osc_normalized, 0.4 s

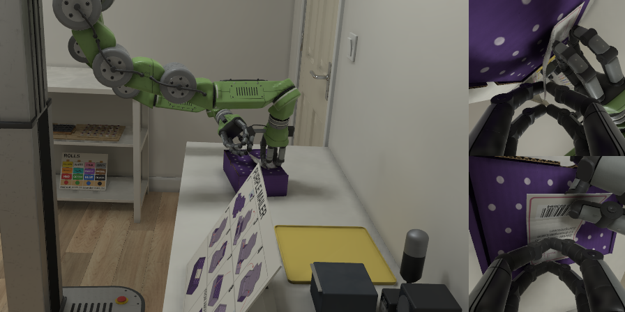R 620 -36 83, -3 34 -94, -10 93 34, 0, tips 19 0 143, 18 9 146, -18 5 145, -18 -4 144. L 538 -27 128, 28 -92 -26, 74 4 67, 0, tips 18 5 146, 18 -8 146, -18 -7 146, -18 7 147. Base. Camera 305 -1625 689, 12 93 -34, 99 -11 5

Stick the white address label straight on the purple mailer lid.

[0.001, 0.001, 0.000, 0.000, 0.000, 0.000, 1.00, 0.000, 0.000, 0.000, 0.000, 0.000, 0.000, 0.000, -0.006, 0.004, 0.000, 0.000, 0.000, -0.108, -0.009, 0.052, 0.000, 0.000, 0.000, 0.70, 0.000, 0.075, 0.004, 0.000, -0.079, 0.003, 0.000, -0.060, 0.006, 0.000, 0.063, 0.003, 0.000, 0.000, 0.000]
